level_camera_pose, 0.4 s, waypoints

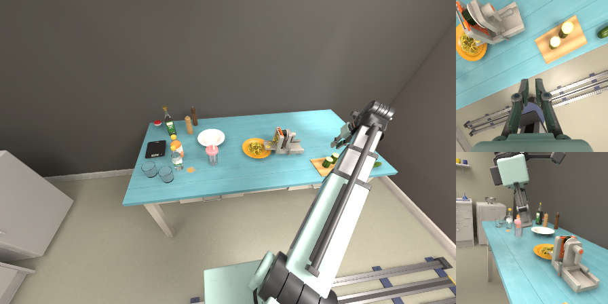R 512 532 575, -4 95 31, 96 12 -27, 13. Base. Camera 810, 0 71 70, 100 0 0
R628633394496595531596512473013 B500500500

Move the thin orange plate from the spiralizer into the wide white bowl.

R601637430498580560600503499013
